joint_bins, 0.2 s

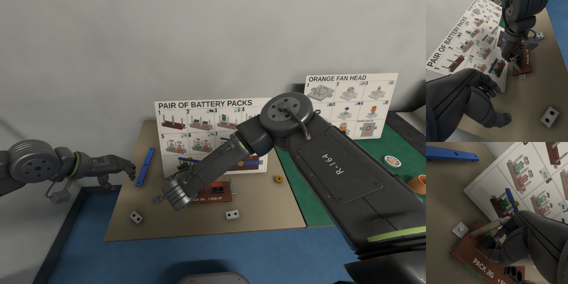R joints 91 -2 -123 105 48 -81 119, 421 55 43, 0 -14 -99, 100 0 0, 10, tips 12 23 104, 13 53 105, 5 38 52, -8 36 47, -18 35 43. L joints 108 85 -120 130 92 -43 -14, 395 247 158, 0 0 -100, -58 81 0, 41, tips 13 -13 104, 18 -66 105, 3 -66 105, -10 -66 102, -23 -68 92. Torso joints 730. Base. Camera 133 -3 599, 68 -5 -74, -7 -100 0

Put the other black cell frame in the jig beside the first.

126 127 126 127 126 126 131 0 128 128 128 128 128 128 128 128 128 128 128 128 128 128 128 128 128 128 128 128 128 128 129 128 128 128 128 128 128 128 128 128 128 128 128 128 128 128 128 128 128 128
